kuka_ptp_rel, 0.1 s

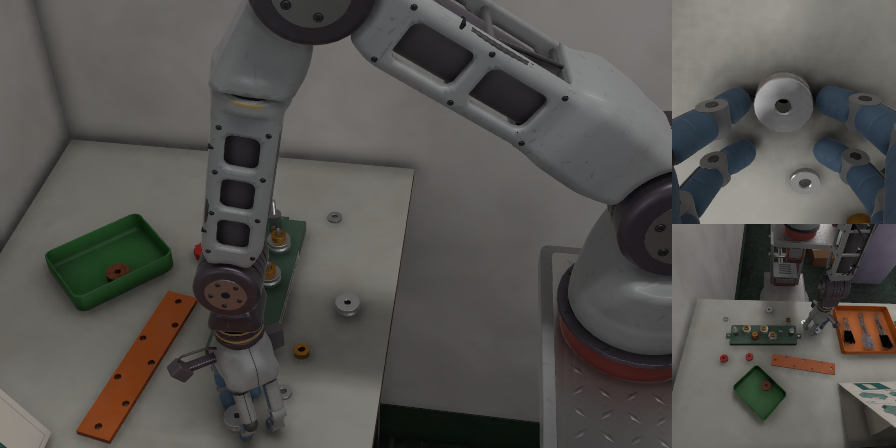R joints -7 49 121 2 10 58, 676 54 16, 0 1 -100, 60 -80 -1, 39, tips 19 -27 147, 18 28 147, -18 27 147, -18 -27 147. Torso joints 506. Base. Camera 441 735 972, 13 -73 -67, -99 -16 -2

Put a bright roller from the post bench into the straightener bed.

GRIP(37.2)
SET_thumb({thumb_x 0.0, thumb_y 2.5, thumb_z 0.0})
SET_index({index_x 0.0, index_y -2.2, index_z -0.1})
SET_middle({middle_x 0.0, middle_y -1.3, middle_z 0.2})
SET_ring({ring_x 0.0, ring_y 1.2, ring_z -0.2})
